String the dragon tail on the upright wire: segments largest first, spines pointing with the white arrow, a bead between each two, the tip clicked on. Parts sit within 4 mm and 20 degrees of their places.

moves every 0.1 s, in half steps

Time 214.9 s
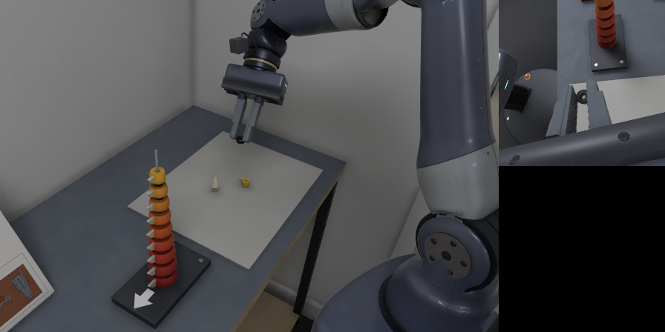C537 R504607410474576440408500540014e561523387

R437452424500560500500
R439452425501558502500
R440452427501558502500
R441454429500558500500
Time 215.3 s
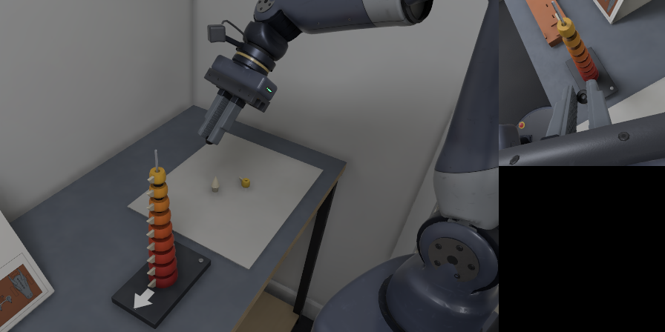C537 R490597394451576457434500575014e571515368

R442454430498550501500
R447456434499536503500
R455462443501524502500
R466472458
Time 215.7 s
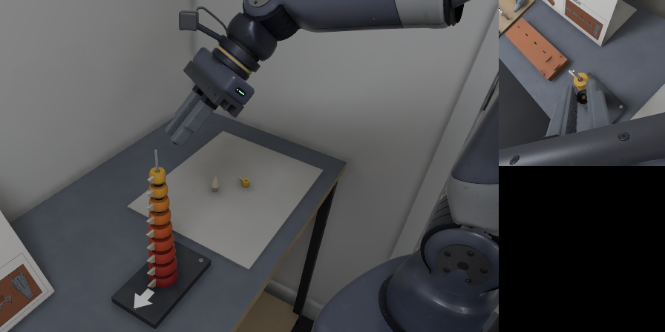C537 R479588380442576470454500589014e579512356

R478482473
R491492489498502501500
hold
R503498501500500500500
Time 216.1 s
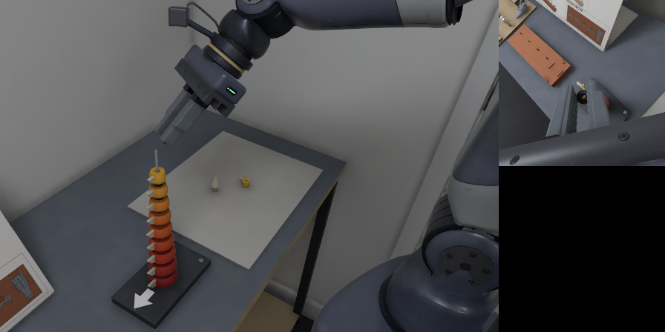C537 R477587378441575470455500589014e580512356

hold
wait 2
R501500502
R502502503
hold
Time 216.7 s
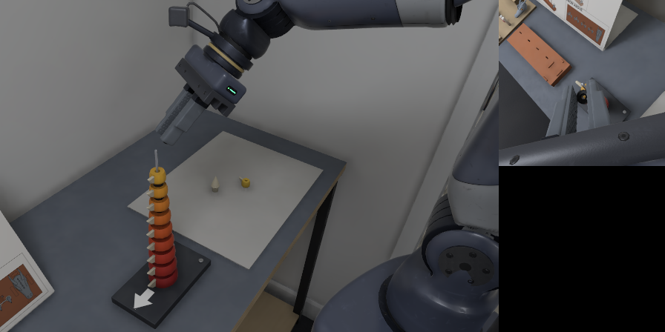C537 R477587379442575470454500589014e580512356

hold
hold
R492500495
R485500491
R484502489
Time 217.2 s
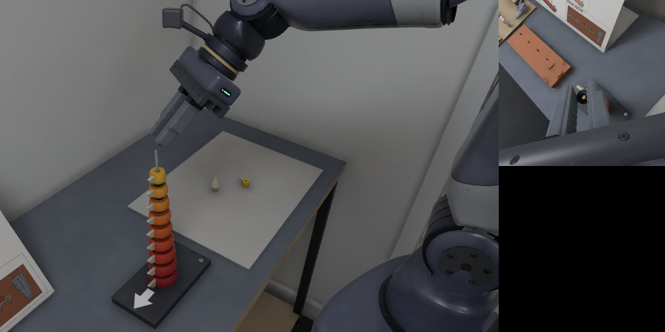C537 R474587377442576470454500589014e578512356

R486504492
R491506496
R496506498
R501508497
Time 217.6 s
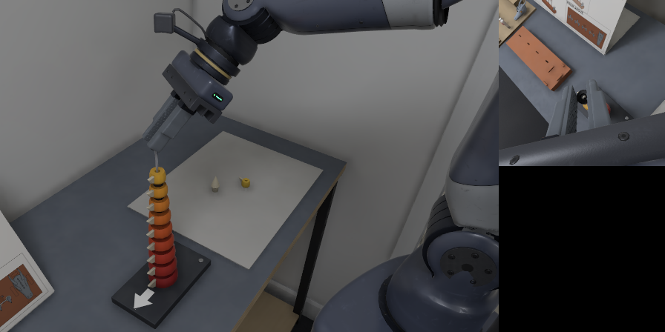C537 R472589376442576470454500589014e576512357

R502510499
R501516502
R501522502
R503530501
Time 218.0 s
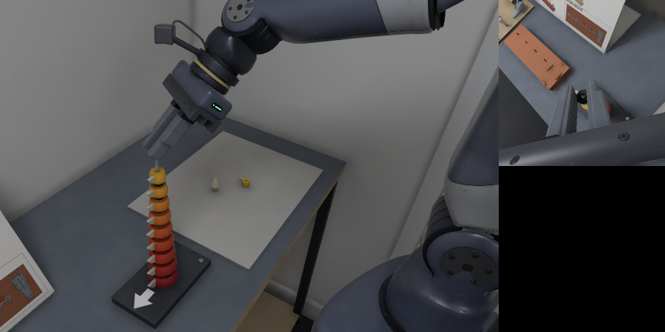C537 R472593376442575470454500589014e575513358

R503534501
R501530502
R503520501
R503510501
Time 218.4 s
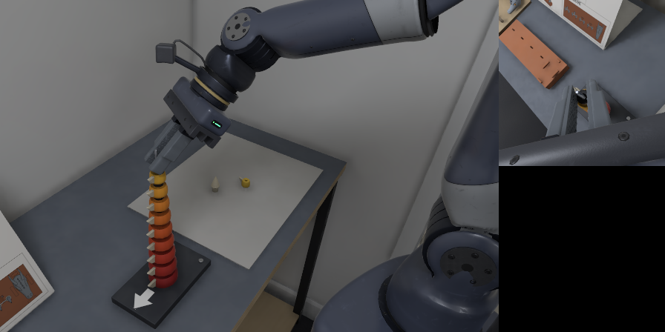C537 R473599376442576470454500589014e573513359

hold
hold
hold
R502500499500500500523
hold
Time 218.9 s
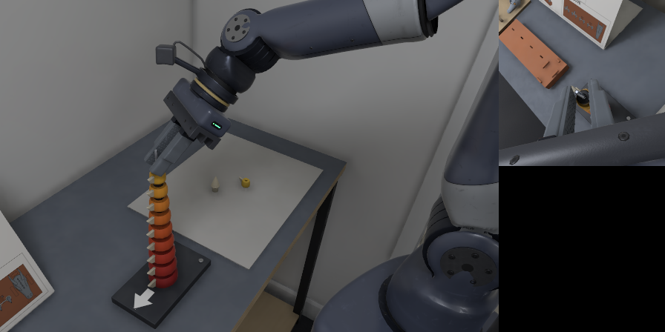C537 R473599376442576470454500589022e572513359

hold
R501498502
hold
hold
R512496504
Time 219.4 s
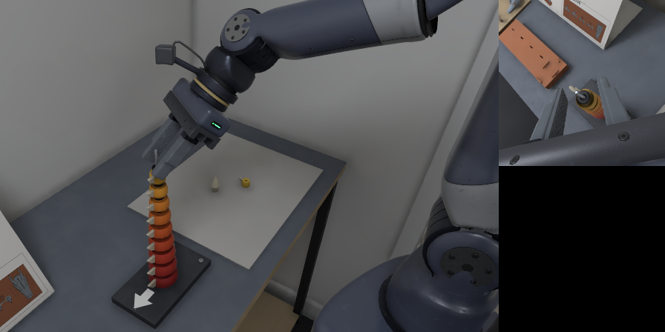C537 R472599376442576470454500589037e572513359

R530490514
R546494532500502500500
R559508552500508500500
R560528569500516500500
